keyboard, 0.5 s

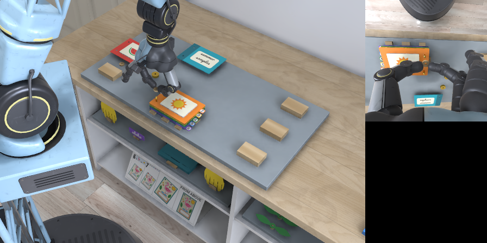R -81 882 976, -6 100 3, -77 -6 64, 10, tips 0 -19 157, 30 100 173, 0 15 160, -30 100 173. Camera 973, 0 72 69, 100 0 0

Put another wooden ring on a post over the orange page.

> a1 f19 s4 x10
